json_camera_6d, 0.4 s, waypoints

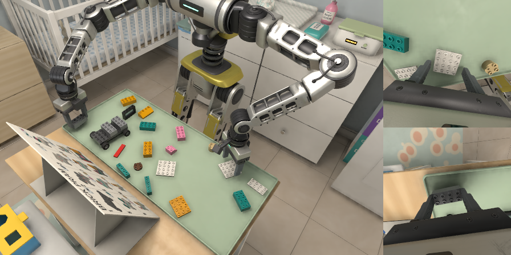R -457 -32 1052, -4 71 71, 52 -59 62, 63. L 142 128 934, -4 70 71, -38 -67 64, 76. Base. Camera 787, 4 -70 -71
{"right": {"position": [-0.457, -0.032, 1.052], "rotation": [-0.850, -0.396, 0.347, 0.525, -0.587, 0.617], "gripper": 0.063}, "left": {"position": [0.142, 0.128, 0.934], "rotation": [-0.922, 0.246, -0.297, -0.384, -0.665, 0.640], "gripper": 0.076}, "base": [0.000, 0.000, 0.000]}

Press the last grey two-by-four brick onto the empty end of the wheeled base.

{"right": {"position": [-0.422, -0.028, 1.014], "rotation": [-0.996, -0.082, 0.019, 0.072, -0.708, 0.703], "gripper": 0.053}, "left": {"position": [0.142, 0.128, 0.934], "rotation": [-0.922, 0.246, -0.297, -0.384, -0.665, 0.640], "gripper": 0.076}, "base": [0.000, 0.000, 0.000]}
